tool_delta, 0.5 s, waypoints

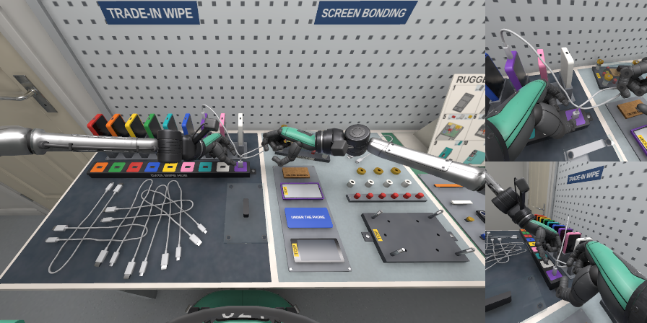R 75 377 360, -64 77 -8, -60 -43 68, 11, tips 18 28 106, 18 65 108, 7 43 74, -10 41 66, -21 39 59. L -31 412 387, 62 79 1, 4 -3 -100, 18, tips 15 -24 124, 15 -69 125, 6 -43 74, -10 -41 66, -21 -39 59. Base. Head 0 43. Camera 488, 0 74 67, 100 0 0

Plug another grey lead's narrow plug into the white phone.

R475520366507482518499t500501500i500498499m500500500r500500500l500500500 L507530367508491486508t500505500i500494500r500500500l501500500 B500500500
